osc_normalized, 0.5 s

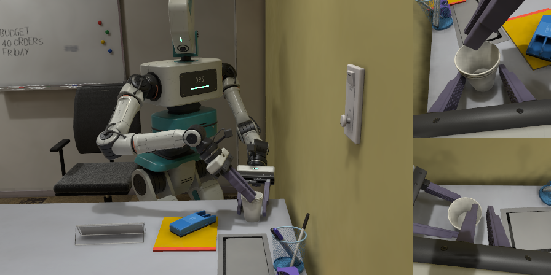R 618 -224 847, 55 38 -74, 56 -83 0, 19. L 597 -197 779, 45 -68 -58, -83 -56 0, 70. Camera 1443 -1157 1381, -71 65 -26, 68 73 -4

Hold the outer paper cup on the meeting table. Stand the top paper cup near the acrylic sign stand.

[0.000, 0.000, 0.000, 0.000, 0.000, 0.000, 1.00, 0.000, 0.000, 0.000, 0.000, 0.000, 0.000, 0.14]
